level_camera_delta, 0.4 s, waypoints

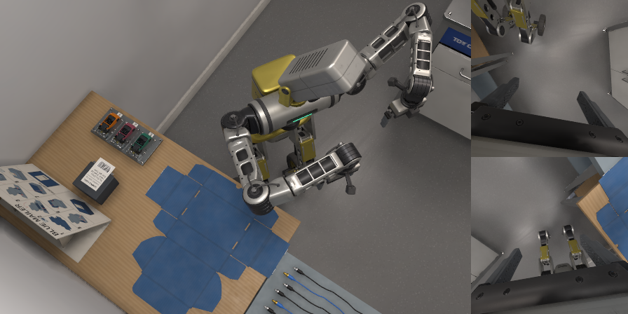R 297 1393 490, 0 100 0, -91 0 -41, 110. L 542 1398 723, 0 100 0, 91 0 42, 110. Base. Camera 1615, -3 92 38, 100 3 0

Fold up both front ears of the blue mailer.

R500500500 L500500499500500500500 B500500357
